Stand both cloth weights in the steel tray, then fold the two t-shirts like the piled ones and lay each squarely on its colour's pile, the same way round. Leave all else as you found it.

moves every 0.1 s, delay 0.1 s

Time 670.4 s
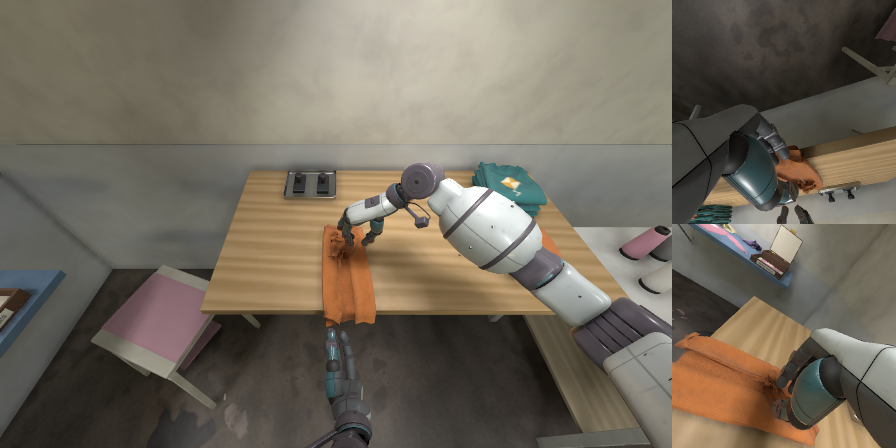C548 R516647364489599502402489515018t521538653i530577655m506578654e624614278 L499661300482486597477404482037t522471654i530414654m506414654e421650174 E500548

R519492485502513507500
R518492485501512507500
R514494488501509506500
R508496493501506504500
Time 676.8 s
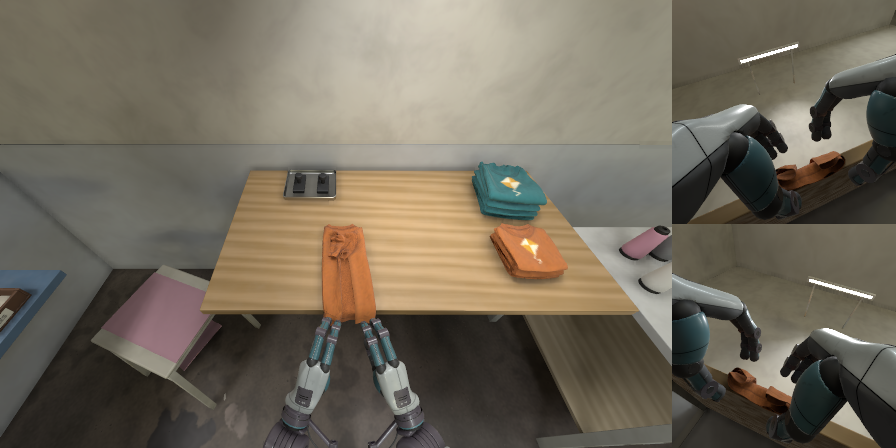C548 R520672308466518592494402516064t521516653i530600655m505600654e613638181 L497671308533517593494599484064t522484653i530400654m506400654e431646159 E500548

R500500522 L500500522
R500500522 L500499521
R500499521 L500498520
R500496514 L500498512
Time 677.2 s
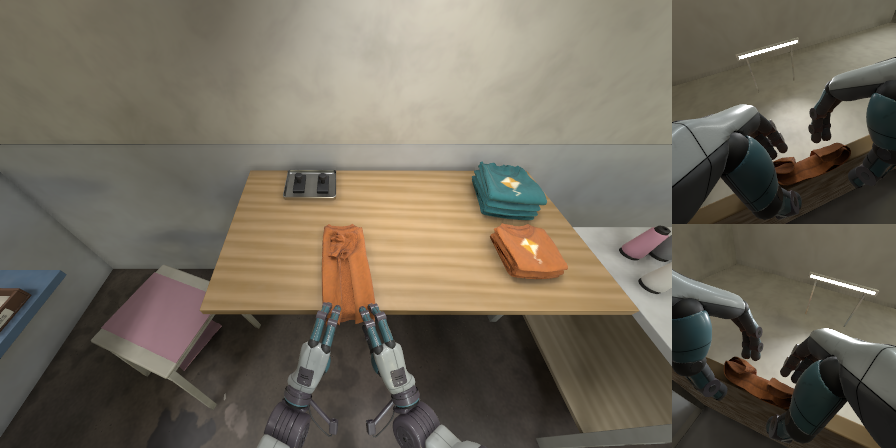C548 R520672318466518592494402516064t521516653i530600655m505600654e610642188 L497670318533517593494599484064t522484653i530400654m506400654e432650168 E500548

R500494506 L500497505
R500495501 L500497500
hold
hold
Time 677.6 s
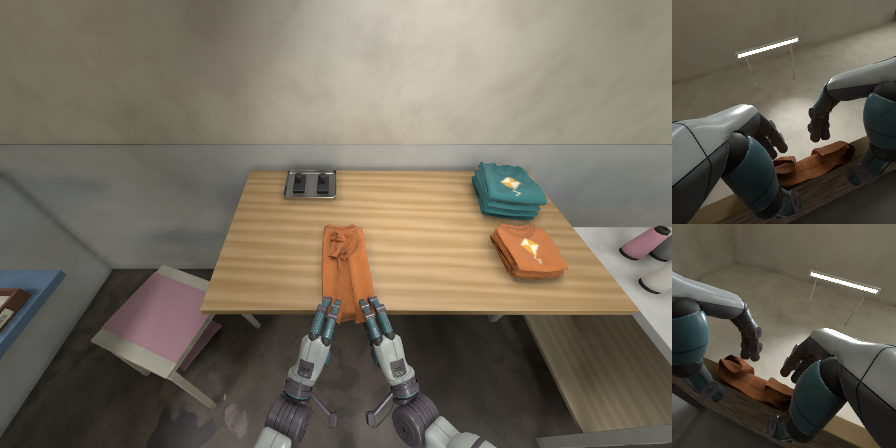C548 R520670320466518592494402517064t521516653i530600655m505600654e611643189 L497669320533517593494598484064t522484653i530400654m506400654e432651169 E500548

hold
R500499497t500503500i500498500m500498500e502499500 L500500498t500497500i500502500m500502500
R500498494t500507500i500495500m500495500e503498498 L500499496t500494500i500505500m500505500
R500498494t500506500e502498497 L500499495
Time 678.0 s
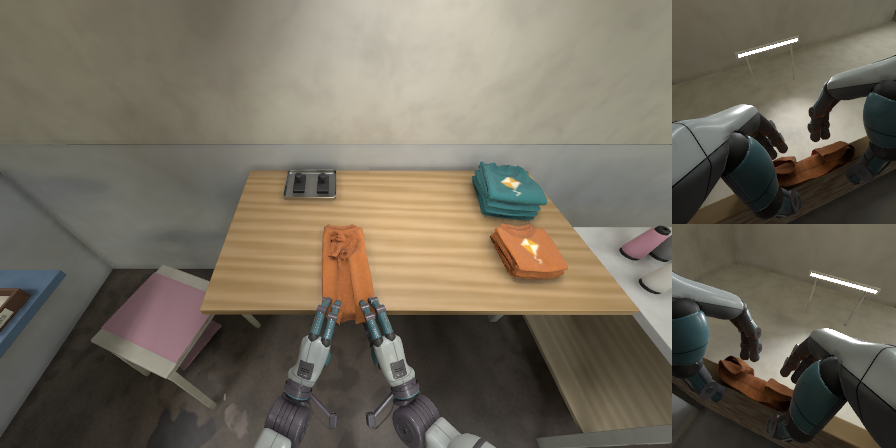C548 R520670319466518592494402517062t521517653i530599655m505599654e611642188 L497669319533517593494598484061t522483653i530401654m506401654e432650168 E500548

R500498495t500505500i500495500m500495500e501498497 L500499496t500496500i500505500m500505500
R500499496t500504500i500495500m500495500e501499497 L500499497t500496500i500505500m500505500
R500499497i500495500m500495500e500499498 L500499497m500505500
R500499498t500503500i500495500m500495500e500499499 L500499498t500497500i500504500m500505500
